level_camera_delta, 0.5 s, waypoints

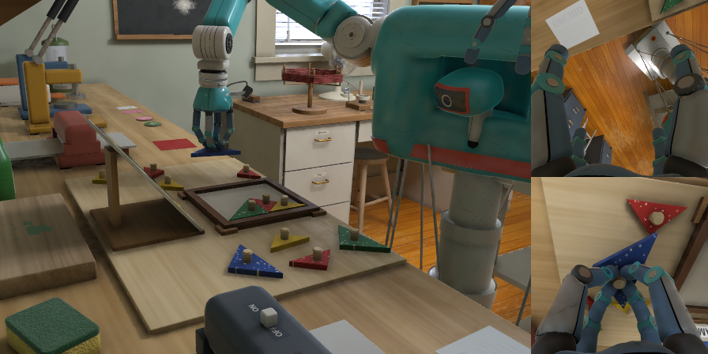R -105 289 1090, 0 100 0, -16 0 -99, 8, tips 0 -11 122, 11 0 122, 0 10 122, -11 0 122. L 319 52 620, 0 100 0, -81 0 58, 126, tips 0 73 123, 73 0 123, 0 -73 123, -73 0 123. Base. Camera 368, 1 31 95, 100 -3 0

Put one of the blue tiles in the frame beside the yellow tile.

R575499413501540500492t500510494i485500491m500485491r515500492 L500500500 B500500500
